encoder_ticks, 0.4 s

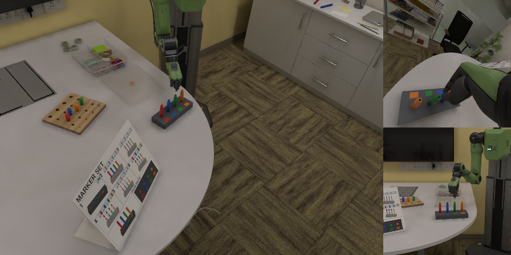R joints 6 -4 118 -87 -7, 487 -125 161, 0 0 -100, 99 11 0, 0, tips 15 37 124, 16 52 126, 6 45 63, -10 43 55. Torso joints 764. Base. Camera 1841 -397 1247, -69 19 -70, 19 98 8
2111,1997,3395,1057,1967,0,15,37,124,16,52,126,6,45,63,-10,43,55,764,0,0,2048

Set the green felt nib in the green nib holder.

2055,1997,3401,1176,1968,0,18,46,121,18,44,123,6,45,63,-10,43,55,764,0,0,2048
